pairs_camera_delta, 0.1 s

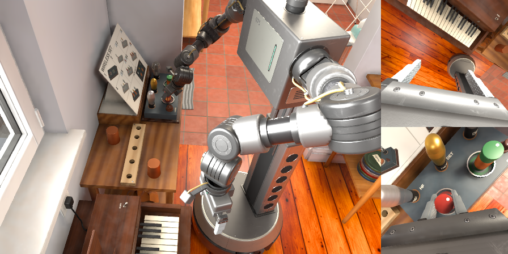R -127 -170 1662, -46 36 82, 61 -54 58, 34. L 56 228 856, -6 69 73, -28 -71 65, 110. Base. Camera 1941, 6 -69 -73

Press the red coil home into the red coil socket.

R: position x=+0 y=+0 z=+0 rotation rx=+0.0 ry=+0.0 rz=-0.1 grip=-11 | L: position x=+0 y=+0 z=+0 | base forward=+0 left=+0 turn_left=+0.0
